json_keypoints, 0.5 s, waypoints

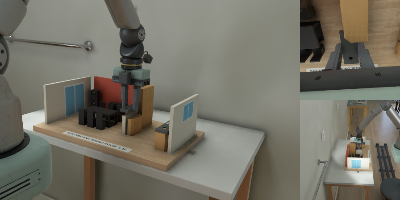R 516 -9 105, 0 0 -100, 0 -100 0, 29. Base. Camera -236 -490 360, 85 46 -25, 49 -87 5
{"arm": {"points": [516.1, -9.1, 224.5, 515.9, 15.0, 104.5, 516.0, -33.8, 104.6]}, "base": [0.0, 0.0, 0.000]}

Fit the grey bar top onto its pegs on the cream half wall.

{"arm": {"points": [515.5, -9.3, 220.2, 515.9, 9.5, 100.2, 515.8, -28.3, 100.2]}, "base": [0.0, 0.3, 0.000]}
